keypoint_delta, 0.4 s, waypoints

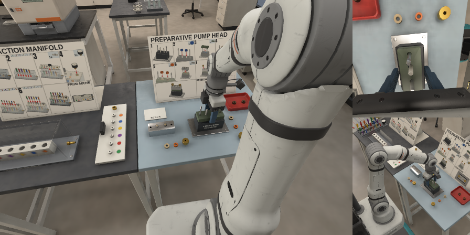R 137 499 471, 1 100 0, 17 0 -98, 56. Camera 1423, 0 74 67, 100 0 0

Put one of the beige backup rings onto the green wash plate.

R500487500501500496499501504
